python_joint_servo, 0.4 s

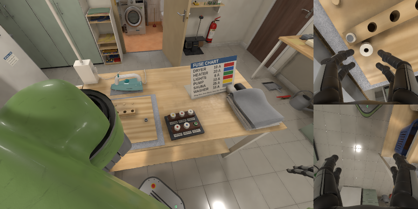R joints 29 -6 83 40 112 158 28, 468 -412 205, 0 1 -100, 58 81 1, 126, tips 18 -74 147, 18 74 147, -18 74 147, -18 -74 147. L joints 86 25 3 85 121 146 145, 115 672 66, 0 0 -100, 34 -94 0, 55, tips 19 35 147, 18 -36 147, -18 -35 147, -18 35 147. Torso joints 823. Base. Head 37 53. Camera 91 46 776, 48 37 -80, 60 -80 0
right.servo_j([0.512, -0.110, 1.452, 0.691, 1.949, 2.759, 0.485])
right.gripper.move(0.126)
right.move_thumb(0.018, -0.074, 0.147)
right.move_index(0.018, 0.074, 0.147)
right.move_middle(-0.018, 0.074, 0.147)
right.move_ring(-0.018, -0.074, 0.147)
left.servo_j([1.500, 0.429, 0.045, 1.479, 2.120, 2.552, 2.535])
left.gripper.move(0.055)
left.move_thumb(0.019, 0.035, 0.147)
left.move_index(0.018, -0.036, 0.147)
left.move_middle(-0.018, -0.035, 0.147)
left.move_ring(-0.018, 0.035, 0.147)
torso.move(0.823)
base.move(0.000, 0.000, 0.000)
head.move(0.648, 0.920)

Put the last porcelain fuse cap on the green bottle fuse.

left.servo_j([1.501, 0.430, -0.002, 1.465, 2.218, 2.425, 2.631])
left.gripper.move(0.030)
left.move_thumb(0.019, 0.023, 0.147)
left.move_index(0.018, -0.023, 0.146)
left.move_middle(-0.018, -0.023, 0.146)
left.move_ring(-0.018, 0.023, 0.146)
head.move(0.647, 0.920)
